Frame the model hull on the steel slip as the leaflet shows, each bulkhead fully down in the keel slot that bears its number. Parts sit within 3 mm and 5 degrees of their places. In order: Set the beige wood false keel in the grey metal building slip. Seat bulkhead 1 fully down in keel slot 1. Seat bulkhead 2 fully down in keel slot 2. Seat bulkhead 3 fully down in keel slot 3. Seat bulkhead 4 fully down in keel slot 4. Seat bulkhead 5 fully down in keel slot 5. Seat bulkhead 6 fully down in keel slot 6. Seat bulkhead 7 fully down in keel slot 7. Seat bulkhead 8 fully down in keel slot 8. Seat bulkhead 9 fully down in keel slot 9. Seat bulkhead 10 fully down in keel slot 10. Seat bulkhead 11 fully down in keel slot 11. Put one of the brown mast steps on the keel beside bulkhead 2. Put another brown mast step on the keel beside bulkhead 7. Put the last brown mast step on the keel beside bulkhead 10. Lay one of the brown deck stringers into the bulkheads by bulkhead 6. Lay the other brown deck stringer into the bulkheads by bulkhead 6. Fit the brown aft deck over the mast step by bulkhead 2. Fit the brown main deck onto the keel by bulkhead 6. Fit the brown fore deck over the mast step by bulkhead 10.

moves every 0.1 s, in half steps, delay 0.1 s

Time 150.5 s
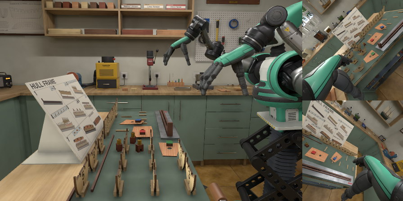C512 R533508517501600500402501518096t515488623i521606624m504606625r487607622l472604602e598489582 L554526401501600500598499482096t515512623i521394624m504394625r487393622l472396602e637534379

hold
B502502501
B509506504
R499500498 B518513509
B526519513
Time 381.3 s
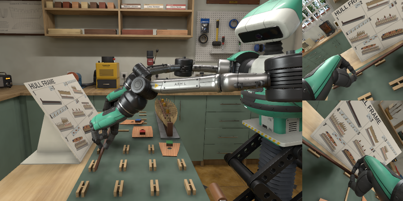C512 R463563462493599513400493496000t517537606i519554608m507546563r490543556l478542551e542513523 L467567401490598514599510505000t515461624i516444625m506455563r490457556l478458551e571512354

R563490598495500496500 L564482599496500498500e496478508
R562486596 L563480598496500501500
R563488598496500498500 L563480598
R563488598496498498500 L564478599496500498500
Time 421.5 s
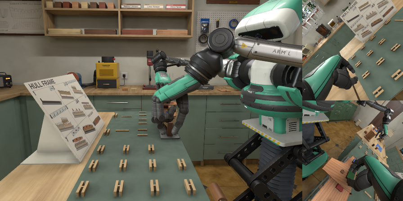C512 R518550493501600501525500403020t516529624i524563626m506564625r490543556l478542551e570510572 L511545369501600500599499486004t516467624i516440625m507456574r490460566l479461559e612512331

R500498542502460499500
R500498542502458499500
R500498542502458499500e488492489
R501498543503458501500
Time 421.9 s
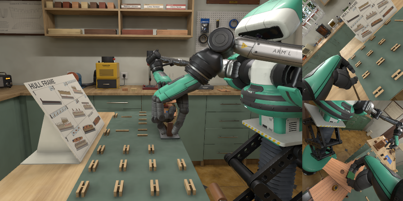C512 R518550502501600501551500414020t516529624i524563626m506564625r490543556l478542551e568511570 L511544369500600500599500486004t516467624i516440625m507456574r490460566l479461559e612512331

R501498543503460501500
R501498543502460499500
R498498543502458499500
R498498543502458499500
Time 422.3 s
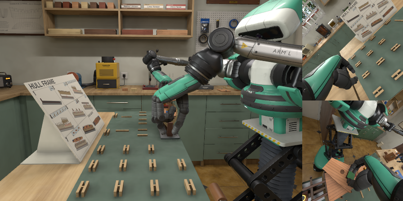C512 R518550512500600501576501435020t516529624i524563626m506564625r490543556l478542551e566510568 L511544369500600500599500486004t516467624i516440625m507456574r490460566l479461559e612512331

R500500542502458499500
R501498543502460499500
R501498543503460501500e501478497
R500498542501458502500e501448494
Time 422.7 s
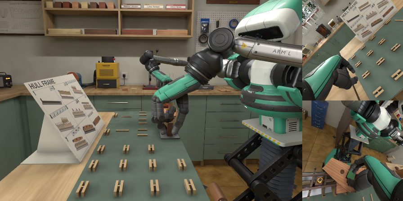C512 R518550519500600501590500456020t516529624i524563626m506564625r490543556l478542551e564510567 L511545369501600500599499486004t516467624i516440625m507456574r490460566l479461559e612512331

R500498542501458502500e506432491 Le499500498
R501496540502460499500e505432487
R501500540502460499500e506446488
R500504534503466501500e506462491
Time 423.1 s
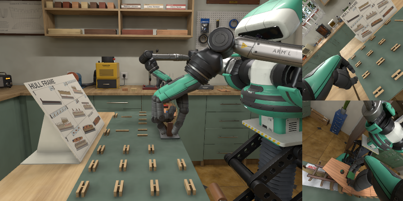C512 R518549529500600502599501486020t516529624i524563626m506564625r490543556l478542551e566497565 L511544369501600500599499486004t516467624i516440625m507456574r490460566l479461559e612511331

R499510527501474502500e505480497
R500512517500484500500
R500510507500492500500
R499508503
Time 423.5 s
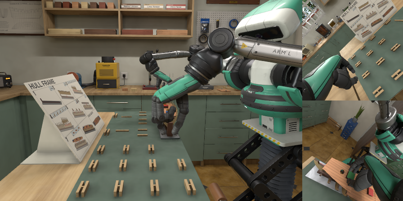C512 R518551534499600501600501503020t516529624i524563626m506564625r490543556l478542551e566495565 L511544369500600500599500486004t516467624i516440625m507456574r490460566l479461559e612511331

R500504500
hold
Rt501517495i498489496
hold
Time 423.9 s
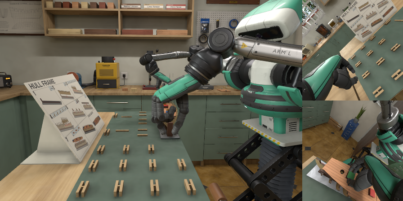C512 R518552534499600502600501503020t516529624i524563626m506564625r490543556l478542551e566495565 L511544369501600500599499486004t516467624i516440625m507456574r490460566l479461559e612511331

hold
R499502498502498496500
R497504495
R497506495504496495500
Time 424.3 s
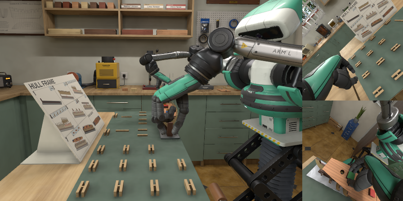C512 R518552534499600502600501503020t515528624i523563625m506563625r490543556l478542551e566495564 L511544369500600500599499486004t516467624i516440625m507456574r490460566l479461559e612511331

R497510495502498496500
R499514498
R500516500
R500518500
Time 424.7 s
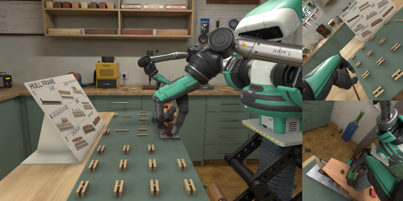C512 R517554533502600504600497505020t515528624i523563625m506563625r490543556l478542551e564495562 L511545369501600500599499486004t516467624i516440625m507456574r490460566l479461559e612511331

R500518500
R500514500
R500510500
hold
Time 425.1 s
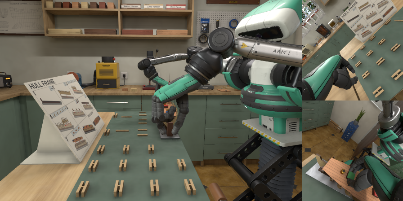C512 R517558533502600504600498505020t515528624i523563625m506563625r490543556l478542551e563497562 L511544369501600500599499486004t516467624i516440625m507456574r490460566l479461559e612511331

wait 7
Rt502516495i499491497m500493497
Rt501508498i500496499m500497499
Rt500501500i500501500m499500500
Rt500499500m500501500
Rt500499500i499501500m500502500
Rt500498500i500502500m500502500
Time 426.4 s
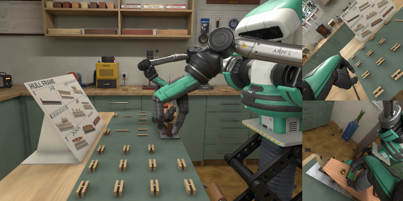C512 R517558533502600504600498505024t515526625i523565625m507565625r490543556l478542551e563497562 L511544369501600500599499486004t516467624i516440625m507456574r490460566l479461559e612511331

Rt500497500i500503500m500503500
Rt500497500i500503500m500503500
Ri500503500m500503500r500499501l500499501
hold
Rr500499502l500500501
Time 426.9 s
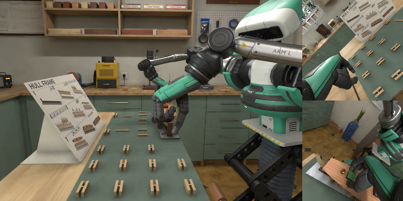C512 R517558533502600504600498505030t514523624i523569625m506569625r490542556l478541552e563497562 L511544369501600500599499486004t516467624i516440625m507456574r490460566l479461559e612511331

R500490500l500500503
R501478502t501500500r500499506l501499503e503486498
R503454501r500499504l501497504e507466493
R502432499t500501500l501498503e510444483
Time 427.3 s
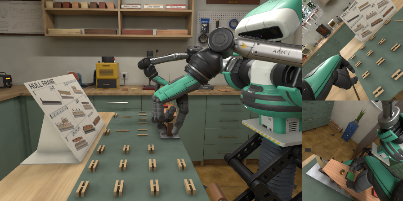C512 R517556533502600504600498505031t515523624i523569625m506570625r490540561l478540555e563496562 L511545369501600500599499486004t515467624i516440625m507456574r490460566l479461559e612512331

R501416497r500500502l501499503e514424471
R502412499e515412458
R502426499r500500502e518424459
R502452499r500500502l500500501e512452472
